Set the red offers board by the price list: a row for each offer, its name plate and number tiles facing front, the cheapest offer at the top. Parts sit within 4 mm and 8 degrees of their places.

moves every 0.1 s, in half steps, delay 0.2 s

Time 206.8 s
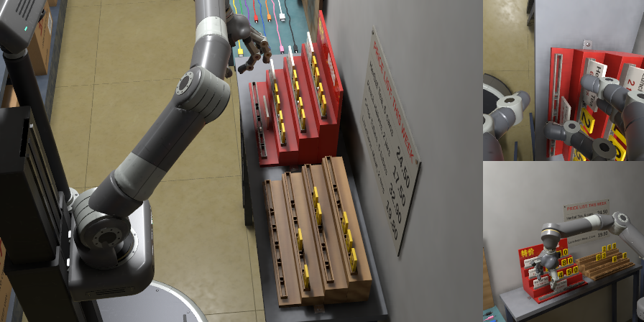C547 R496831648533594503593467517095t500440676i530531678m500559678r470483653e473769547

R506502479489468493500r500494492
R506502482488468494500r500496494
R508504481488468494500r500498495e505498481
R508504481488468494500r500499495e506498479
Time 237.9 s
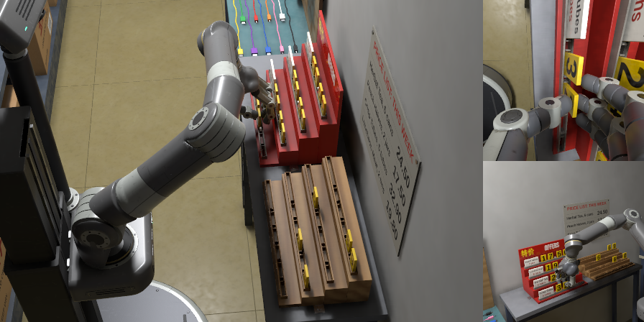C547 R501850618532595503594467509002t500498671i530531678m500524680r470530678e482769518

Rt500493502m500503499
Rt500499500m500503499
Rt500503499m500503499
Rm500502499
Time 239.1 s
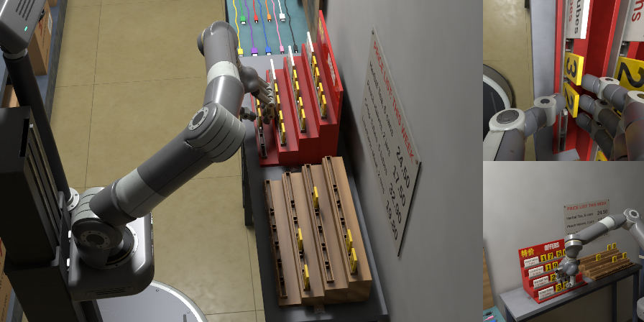C547 R501850618532595503594468509015t500492674i530531678m500530678r470530678e481768518

R507442487
R514440460
R525442433e477480431
R533456414e480490418
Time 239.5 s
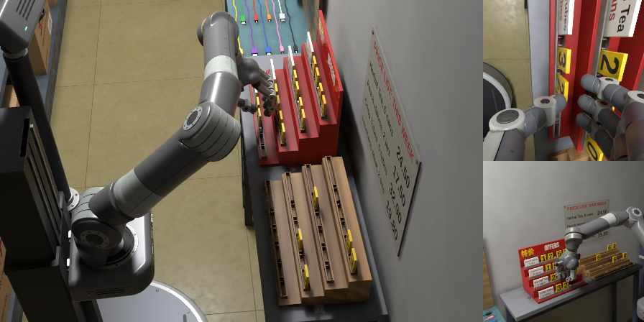C547 R502838615532595503594467509016t500492674i530531678m500530678r470530678e477764512

R536472408e479496414
R536480408e479500417
R537486406e478504420
R538490404e477508421
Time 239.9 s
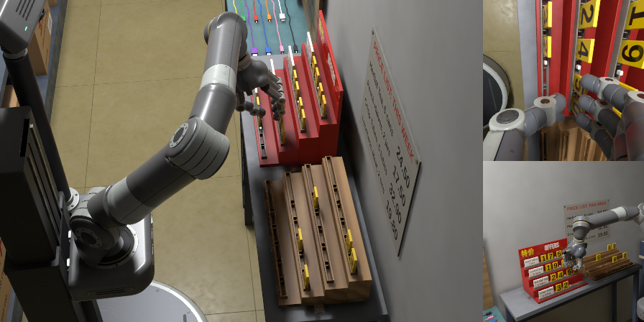C547 R510829596533594504594467509016t500492674i530531678m500530678r470530678e472763493

R537490406e474510423
R537490406498500501500e470512429
R538490404e468514433
R537490403498502501500e467514437
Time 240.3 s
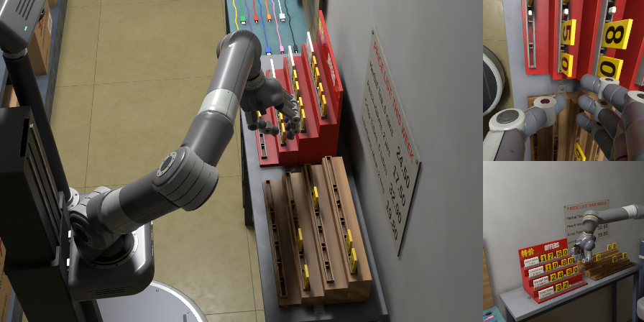C547 R518827575532595504594467509016t500492674i530531678m500530678r470530678e467766475

R537490406e466512443
R535490407e467512447
R537490406e465514451
R538490404e465514457
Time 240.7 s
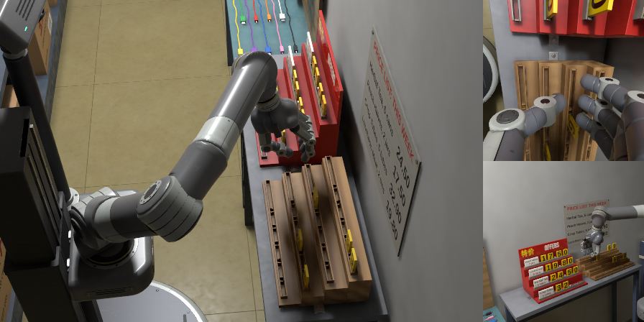C547 R526824554532595504594468509016t500492674i530531678m500530678r470530678e459769461

R538490404e468512461
R537490406498500501500e469510466
R537490406e472510472
R537490406e474510475
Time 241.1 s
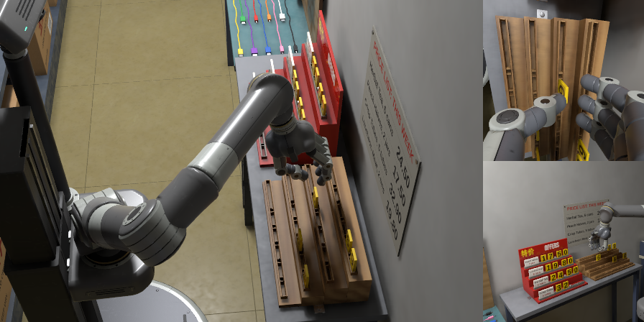C547 R535822532532595504594468509016t500492674i530531678m500530678r470530678e452773452

R537490406e477510478
R537490406e479510481
R537494406e483510483
R537498406e487510484
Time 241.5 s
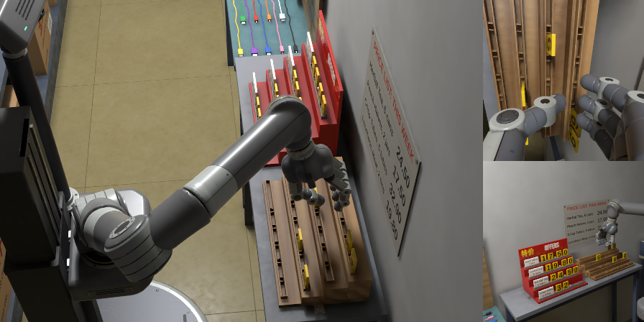C547 R544819508531595504595469509016t500492674i530531678m500530678r470530678e447775446

R536504408e491512486
R531518421e496516485
R525530436e500520484
R514538463e503522485
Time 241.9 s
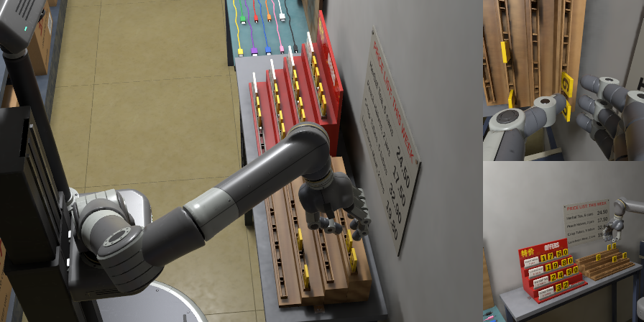C547 R551820490531595504595469509016t500492674i530531678m500530678r470530678e445779442

R506540488e501520486
R500534500e502514490
R498526501e502510493
R500516500
